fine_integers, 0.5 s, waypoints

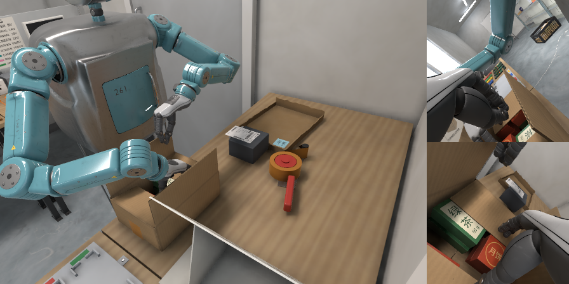R 448 -156 97, 1 0 -100, 6 100 0, 96, tips 15 -7 124, 21 106 124, 4 106 125. L 353 -84 202, 5 -35 -94, 8 94 -34, 0, tips 15 -41 124, 21 -51 125, 4 -49 125. Base. Camera 878 -529 645, -50 65 -57, 82 57 -6
44807,-15647,9706,925,31353,57,9600,1465,-716,12436,2139,10622,12404,406,10634,12504,35330,-8369,20218,1063,30311,-5391,0,1460,-4068,12384,2132,-5055,12518,408,-4944,12467,0,0,0

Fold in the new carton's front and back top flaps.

44810,-15819,9173,883,31427,94,9552,1462,-860,12337,2144,10617,12407,413,10642,12544,28603,-11833,19218,1118,30185,-5412,57,1541,-4273,12322,2098,-4824,12431,411,-4934,12458,6,-7,-2
